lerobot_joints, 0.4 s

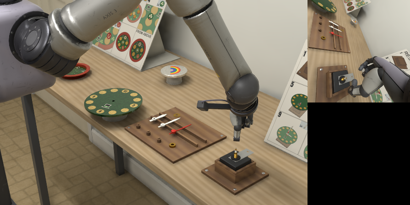R joints 141 34 -30 102 61 -39 -134, 429 -361 117, 0 0 -100, 79 61 0, 18, tips 14 18 91, 14 60 91, 5 37 62, -8 34 55. Torso joints 827. Base. Camera -325 -1058 747, 52 72 -47, 80 -60 -4
{"j1.pos": 140.7, "j2.pos": 33.8, "j3.pos": -29.8, "j4.pos": 102.0, "j5.pos": 60.6, "j6.pos": -39.1, "j7.pos": -133.6, "grip.pos": 22, "thumb_x.pos": 13.6, "thumb_y.pos": 18.0, "thumb_z.pos": 90.5, "index_x.pos": 14.0, "index_y.pos": 60.4, "index_z.pos": 91.5, "middle_x.pos": 5.2, "middle_y.pos": 36.7, "middle_z.pos": 61.9, "ring_x.pos": -8.1, "ring_y.pos": 33.9, "ring_z.pos": 55.2, "t1.pos": 826.8, "forward.pos": 0.0, "left.pos": 0.0, "turn_left.pos": 0.0}

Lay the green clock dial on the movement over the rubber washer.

{"j1.pos": 140.6, "j2.pos": 33.7, "j3.pos": -29.8, "j4.pos": 101.9, "j5.pos": 60.6, "j6.pos": -39.2, "j7.pos": -133.5, "grip.pos": 29, "thumb_x.pos": 14.6, "thumb_y.pos": 14.0, "thumb_z.pos": 96.5, "index_x.pos": 13.9, "index_y.pos": 67.4, "index_z.pos": 99.5, "middle_x.pos": 4.2, "middle_y.pos": 37.7, "middle_z.pos": 71.9, "ring_x.pos": -8.1, "ring_y.pos": 33.8, "ring_z.pos": 55.4, "t1.pos": 826.8, "forward.pos": 0.0, "left.pos": 0.1, "turn_left.pos": 0.0}
